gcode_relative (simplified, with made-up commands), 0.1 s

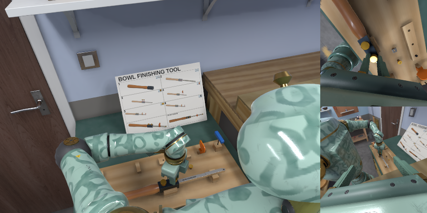R 310 -269 1269, 1 91 -40, 100 1 4, 110. L 370 131 946, 0 0 -100, 86 -50 0, 20. Base. Camera -77 180 1664, 77 -2 -64, -5 -100 -3

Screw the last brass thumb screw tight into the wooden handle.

T2 G91 G1 X0.4 Y-0.2 Z-0.1 A0.0 B0.0 C-12.0 S0.0
